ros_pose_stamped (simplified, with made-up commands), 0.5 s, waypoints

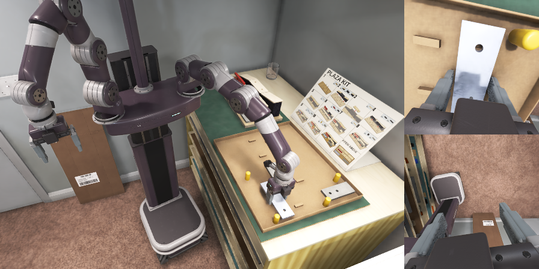R 249 -370 351, 0 0 -100, 0 -100 0, 94. L 586 313 35, 0 0 -100, -17 -99 0, 62. Base. Camera 969 -222 919, -67 34 -66, 47 88 -2
right_pose: {position: {x: 0.2494, y: -0.3704, z: 0.3506}, orientation: {x: -1.000, y: 0.000, z: 0.001, w: 0.000}}
right_gripper: {position: 0.0940}
left_pose: {position: {x: 0.5859, y: 0.3128, z: 0.0351}, orientation: {x: -0.996, y: 0.085, z: 0.000, w: 0.001}}
left_gripper: {position: 0.0615}
base: {forward: 0.0000, left: 0.0000, turn_left: 0.000}

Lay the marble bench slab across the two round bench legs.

right_pose: {position: {x: 0.2491, y: -0.3704, z: 0.3506}, orientation: {x: -1.000, y: 0.000, z: 0.000, w: 0.000}}
left_pose: {position: {x: 0.5860, y: 0.3127, z: 0.0358}, orientation: {x: -0.996, y: 0.085, z: 0.000, w: 0.001}}
left_gripper: {position: 0.0442}
